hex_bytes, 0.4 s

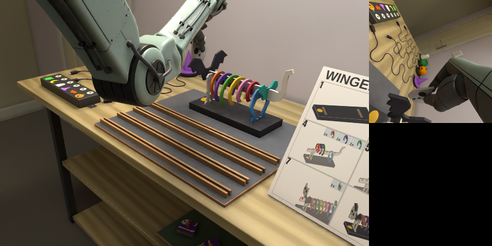R 39 260 1055, 31 81 50, -58 -26 77, 0, tips 19 47 148, 22 65 150, 8 54 76, -13 52 67. Base. Camera 464, 0 44 90, 100 1 0

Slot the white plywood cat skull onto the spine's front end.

8067E68608357F785FFFF800800800800800800800800800800800800800800800
